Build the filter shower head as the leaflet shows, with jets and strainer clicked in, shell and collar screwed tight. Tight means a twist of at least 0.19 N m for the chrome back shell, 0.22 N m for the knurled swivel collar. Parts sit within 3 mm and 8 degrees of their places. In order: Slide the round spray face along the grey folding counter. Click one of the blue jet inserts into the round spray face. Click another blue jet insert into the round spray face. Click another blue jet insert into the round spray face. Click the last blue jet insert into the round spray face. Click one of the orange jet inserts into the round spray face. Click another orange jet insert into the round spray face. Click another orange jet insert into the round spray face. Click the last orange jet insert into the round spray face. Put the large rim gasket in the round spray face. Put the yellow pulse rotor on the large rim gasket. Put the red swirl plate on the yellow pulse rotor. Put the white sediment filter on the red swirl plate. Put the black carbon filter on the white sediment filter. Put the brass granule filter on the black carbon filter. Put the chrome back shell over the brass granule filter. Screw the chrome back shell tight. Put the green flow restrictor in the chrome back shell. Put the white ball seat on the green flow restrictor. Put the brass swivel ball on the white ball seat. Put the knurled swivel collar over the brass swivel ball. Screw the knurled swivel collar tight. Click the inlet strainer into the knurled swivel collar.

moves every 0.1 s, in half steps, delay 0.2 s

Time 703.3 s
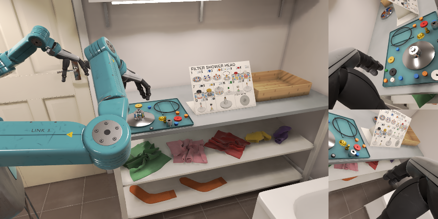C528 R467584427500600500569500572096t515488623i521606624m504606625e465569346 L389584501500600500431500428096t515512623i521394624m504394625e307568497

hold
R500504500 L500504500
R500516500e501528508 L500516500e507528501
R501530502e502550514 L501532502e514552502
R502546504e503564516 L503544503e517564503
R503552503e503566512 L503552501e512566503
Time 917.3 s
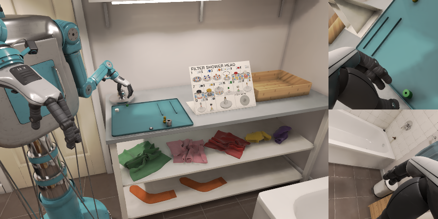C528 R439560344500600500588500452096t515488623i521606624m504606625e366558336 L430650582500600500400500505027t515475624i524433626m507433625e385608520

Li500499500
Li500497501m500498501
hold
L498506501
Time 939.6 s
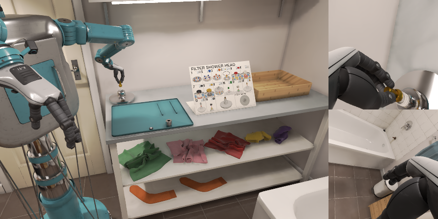C528 R439560345500600500588500452096t515488623i521606624m504606625e366558336 L417632608500600500437500422005t515463624i524443625m507443625e444548552

L499502498
hold
hold
hold
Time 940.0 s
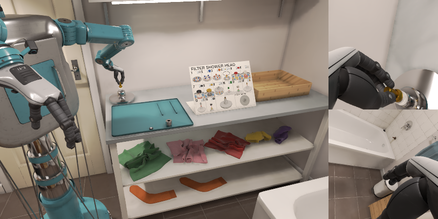C528 R439560344500600500588500452096t515488623i521606624m504606625e366558336 L417634608500600500437500422005t515463624i524443625m507443625e444548552

hold
Lt501493498i499504499m500503499
Lt500499500i500501500m500501500
Lt500501500i500499500m500499500
Lt500502500i500498500m500498500
Lt500502500i500498500m500497500
Lt500503500i500497500m500497500
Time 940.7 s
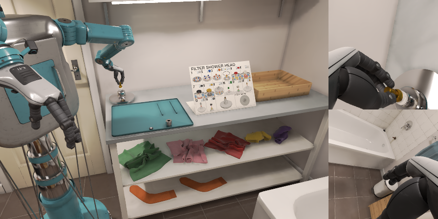C528 R439560344500600500588500452096t515488623i521606624m504606625e366558336 L417633608500600500437500422008t515465625i525442626m507442625e444548552

Lt500505500i500495500m500494500
Li499496500m500496500
hold
hold
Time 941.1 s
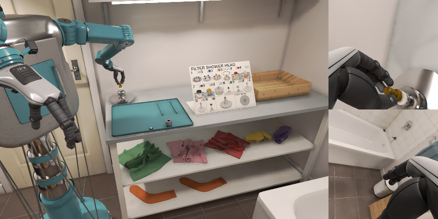C528 R439560344500600500588500452096t515488623i521606624m504606625e366558336 L417634608500600500437500422016t515469625i525438626m507437625e444548552

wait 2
L505472496t500504500i500495500m500496500
L513444485t500510500i500490500m500490500
L540442453500498500500t500512500i500488500m500488500
L560454429
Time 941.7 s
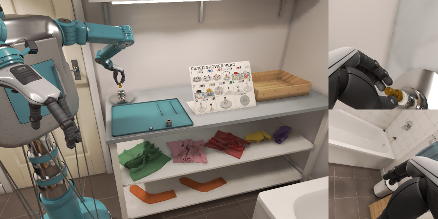C528 R439560345500600500588500452096t515488623i521606624m504606625e366558336 L417631608500600500437500422021t515471625i524436626m507435625e445548551

L546474446
L520490480
L502500499
hold
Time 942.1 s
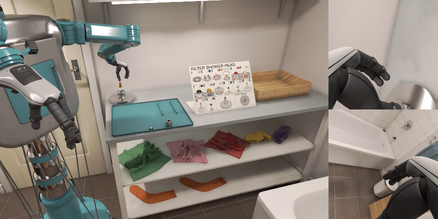C528 R439560344500600500588500452096t515488623i521606624m504606625e366558336 L426622598500600501438500422043t515482625i524424626m507424626e455546536

hold
hold
hold
Le503528483
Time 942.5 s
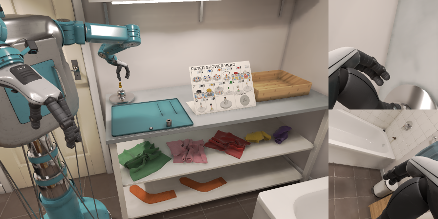C528 R439560345500600500588500452096t515488623i521606624m504606625e366558336 L427622597500600500438500422044t515483625i524424626m507423626e455546536

Le502562466
Le496582458
Le486586460
Le478586462
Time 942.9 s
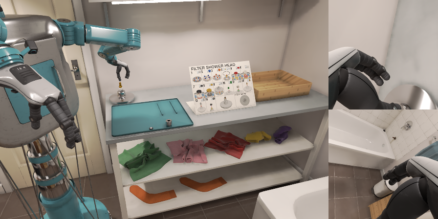C528 R439560345500600500588500452096t515488623i521606624m504606625e366558336 L427622597500600500438500422044t515483625i524424626m507423626e455552532

Le470586463
Le463586466
Le454584470
Le446580474
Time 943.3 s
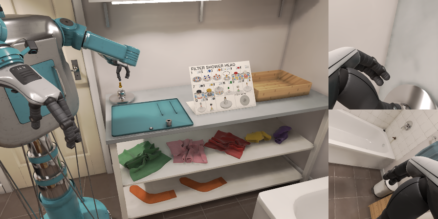C528 R439560345500600500588500452096t515488623i521606624m504606625e366558336 L427621597500600500438500421044t515483625i524424626m507423626e451570524

Le439574477
Le435570481
Le428564486
Le423558491
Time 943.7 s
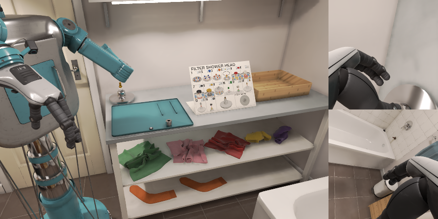C528 R439560345500600500588500452096t515488623i521606624m504606625e366558336 L427621597500600500438500421044t515483625i524424626m507423626e440587518

Le418552493
Le414548499
Le411540503
Le408532506
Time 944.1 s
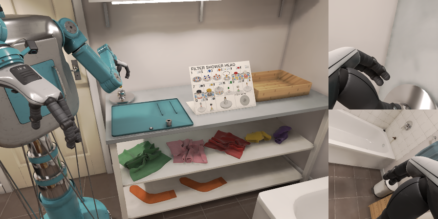C528 R439560345500600500588500452096t515488623i521606624m504606625e366558336 L427621597500600500438500421044t515483625i524424626m507423626e424600516

Le424522508
hold
hold
L502500499500500500500
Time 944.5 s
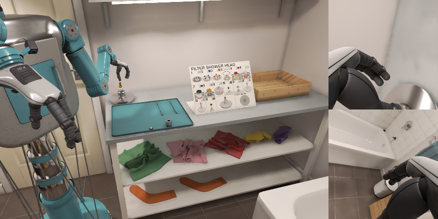C528 R439560345500600500588500452096t515488623i521606624m504606625e366558336 L427622597500600500438500422044t515483625i524424626m507423626e406606517

hold
hold
L514486483
L533474461
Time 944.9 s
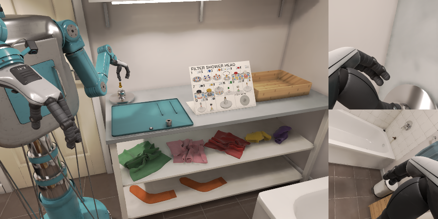C528 R439560344500600500588500452096t515488623i521606624m504606625e366558336 L427622597500600500438500421044t515483625i524424626m507423626e405607518

L556478433500498500500
L573488414500496500500
L582498404500494500500
L582504404500494500500
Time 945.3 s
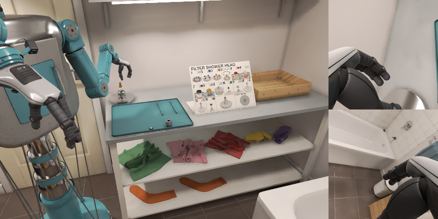C528 R439560345500600500588500452096t515488623i521606624m504606625e366558336 L433618589500600501438500421044t515483625i524424626m507423626e408607512

L584508403500496500500e503492415
L584512403498496501500e472502442
L582518404497494499500e453508469
L580524405499494498500e452510486
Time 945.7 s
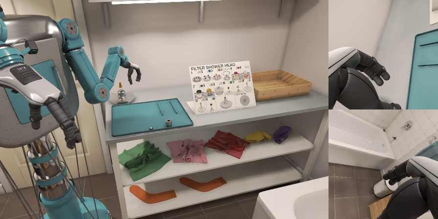C528 R439560344500600500588500452096t515488623i521606624m504606625e366558336 L451618569500600501442501419044t515483625i524424626m507423626e412605493

L582526404499494498500e464510503
L582528404500494500500e478508519
L580532405500494500500e493506529
L580536405499494498500e507504536
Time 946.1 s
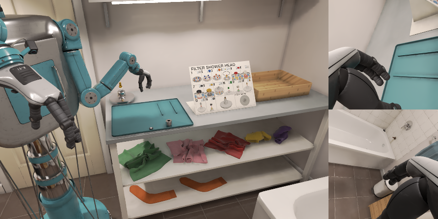C528 R439560345500600500588500452096t515488623i521606624m504606625e366558336 L468623548500600500446500416044t515483625i524424626m507423626e404607489

L579542407497494499500e523500540
L576548411497494499500e536494541
L572558415e543490542
L563566426497498499500e546488539
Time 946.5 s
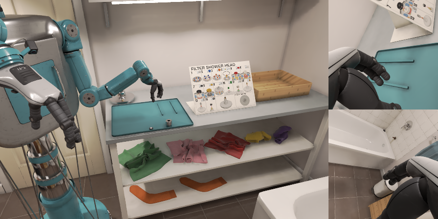C528 R439560344500600500588500452096t515488623i521606624m504606625e366558336 L485630528499600501450501414044t515483625i524424626m507423626e405608496

L543566450497498499500e536488536
L525556473e523492531
L510532489e511496519
L505510496e503498507
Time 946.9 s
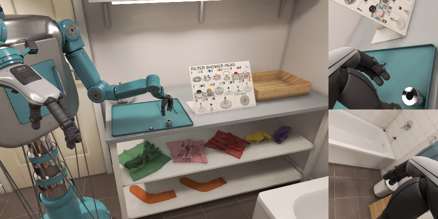C528 R439560344500600500588500452096t515488623i521606624m504606625e366558336 L497642514499600501452500413044t515483625i524424626m507423626e414605504

L502500499499500498500e499500503
hold
L500500500
L500510500
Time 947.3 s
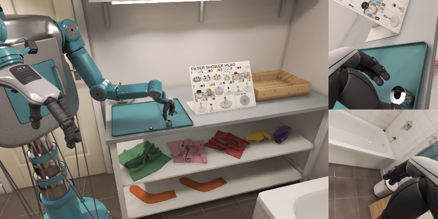C528 R439560344500600500588500452096t515488623i521606624m504606625e366558336 L499648512500600500452500412044t515483625i524424626m507423626e415605506

L502530499498498501500e505496515
L504538500e506496519
L503534503e504498509
L500524500499500498500
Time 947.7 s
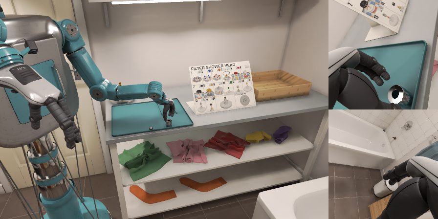C528 R439560344500600500588500452096t515488623i521606624m504606625e366558336 L499651511500600500452500412044t515483625i524424626m507423626e416605507

L500516500
L500510500
hold
hold
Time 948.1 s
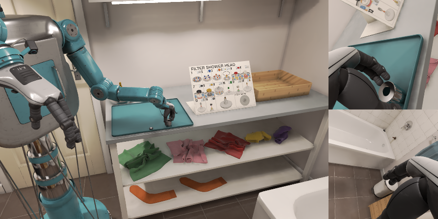C528 R439560344500600500588500452096t515488623i521606624m504606625e366558336 L500656512500600499453500412044t515483625i524424626m507423626e416604508

L500500500t500495500i500504500m500503500
Lt500493500i500506500m500506500
Lt500493500i500506500
Lt500495500i500506500m500506500
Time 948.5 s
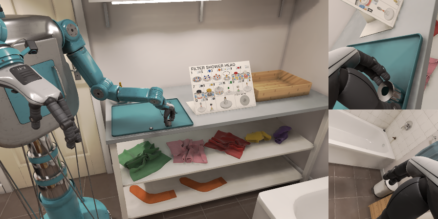C528 R439560344500600500588500452096t515488623i521606624m504606625e366558336 L500657512500600499453500412041t515481625i524426626m507425626e416604508

Lt500495500i500506500m500506500
Lt500500499i500507500m500506500
Lt500494499i500504499m500502499
Lt501483495i499507497m499506497
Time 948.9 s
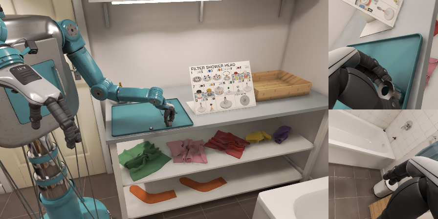C528 R439560345500600500588500452096t515488623i521606624m504606625e366558336 L500657512500600499453500412029t515476625i524432626m507431626e416604508

Lt502473492i498510497m499509496
Lt503472491i498512496m499511495
Li498513496m500512495
Li498514496
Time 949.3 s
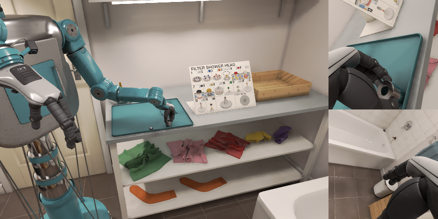C528 R439560345500600500588500452096t515488623i521606624m504606625e366558336 L500657512500600499453500412026t515474624i524433626m506432625e416604508

hold
hold
L500472509500496500500
L501444522500492500500
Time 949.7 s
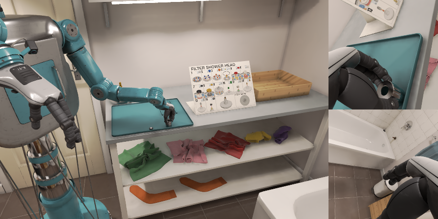C528 R439560345500600500588500452096t515488623i521606624m504606625e366558336 L500657512500600499453500412026t515474624i524433625m506432625e416604508

L501428550500486500500
L501426576500478500500
L500430597501472502500
L497440606501468502500
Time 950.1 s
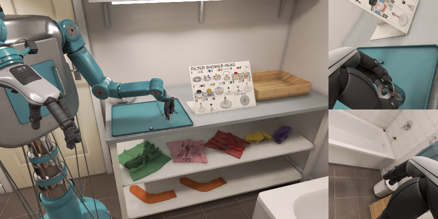C528 R439560344500600500588500452096t515488623i521606624m504606625e366558336 L500645519501600499460500408026t515474624i524433625m506432625e417604510

L491448612500464500500
L485454614500462500500e522478545
L479460615501460502500
L473464615503458501500
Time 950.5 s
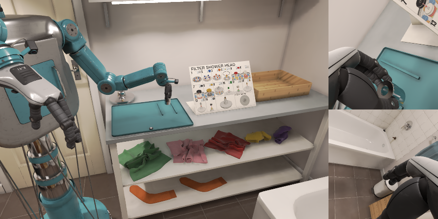C528 R439560344500600500588500452096t515488623i521606624m504606625e366558336 L499633542501600499483499401026t515474624i524433625m506432625e422601518

L463466613502456499500
L453468609500456500500
L441472603501456502500
L431476599503454501500
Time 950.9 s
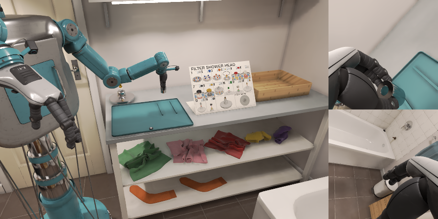C528 R439560344500600500588500452096t515488623i521606624m504606625e366558336 L492625566501600499515499401026t515474624i524433625m506432625e425596527

L420478591502454499500
L412480581500456500500
L403482572501456502500e482500514
L398486566501458502500e496508491
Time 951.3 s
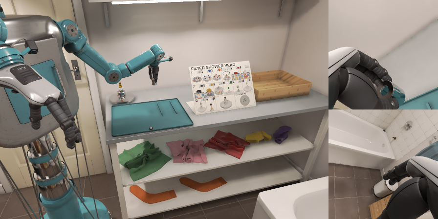C528 R439560345500600500588500452096t515488623i521606624m504606625e366558336 L476621587501600500546499411026t515474624i524433625m506432625e424593535

L390490554501460502500e504512474
L386494545501462502500e508510470
L384496539501464502500e515506469
L381500534501466502500e518502472
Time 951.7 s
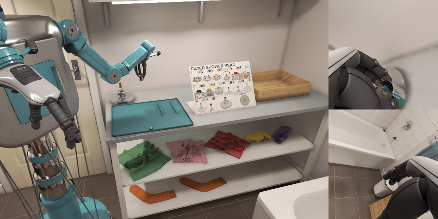C528 R439560345500600500588500452096t515488623i521606624m504606625e366558336 L457618599501600499568499427026t515474624i524433625m506432625e422594534

L383504527502472504500e518500477
L389506521502476504500e519496483
L411514516502484504500e512496488
L437518511501490502500e499502494
